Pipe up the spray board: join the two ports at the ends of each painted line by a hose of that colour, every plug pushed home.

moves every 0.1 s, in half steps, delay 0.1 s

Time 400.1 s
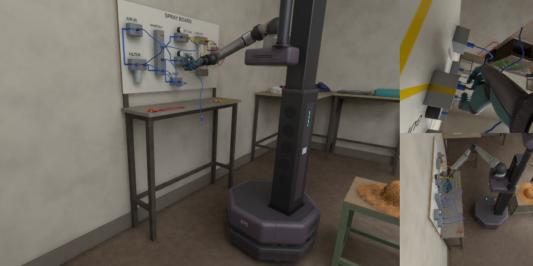C515 R474484651420458457482585450015t518525607i517568607m506543573r490541562l478540556e599437670

R531512510t499503499r500500502l500500502
R539516510r500500502
R547516501496504495500
R552514486490506489500r500499501l501500501
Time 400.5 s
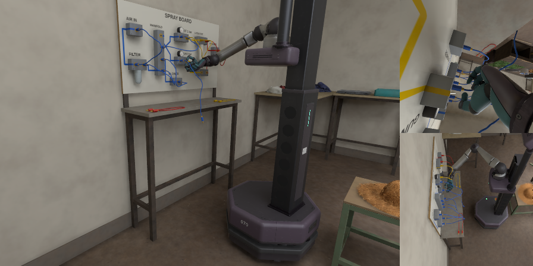C515 R479486652420458457482585450013t517527606i518567607m506543574r490541565l478540558e601438670

R564518470480512479500r500499501
R574524458472516474500
R587536445466520469500l500499501e579486490
R592544437466520467500e580490487
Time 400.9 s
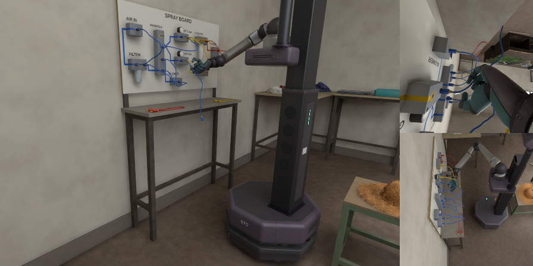C515 R487488649415462465486582444012t517527606i518567607m506543574r490540566l479540559e609435669

R595552431465520466500e580496485
R594560430465520466500e569500485
R590566431465520466500e562510485
R589572432465520466500e561514486
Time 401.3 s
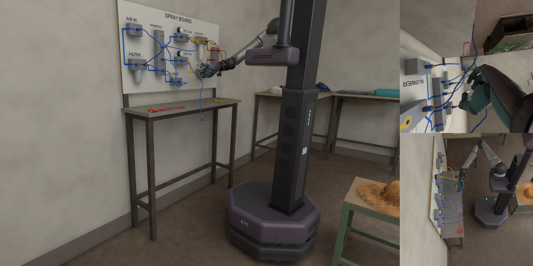C515 R501497640406473481493572431012t517527606i518567607m506543574r490540566l479539560e622434667

R583578433465520466500e550524487
R578584433465520466500
R573590435463520466500
R568594439463520466500
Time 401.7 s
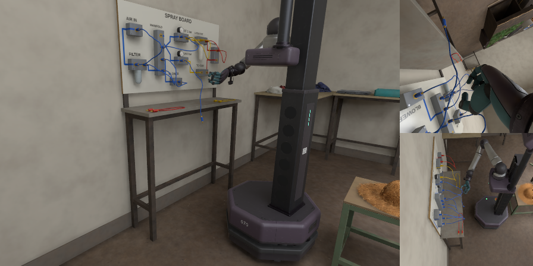C515 R515511629400491498497556417012t517527606i518567607m506543574r490540566l479539560e631437665

R559600444465520466500
R551606446465520466500
R541614452464520464500
R529618456464520464500
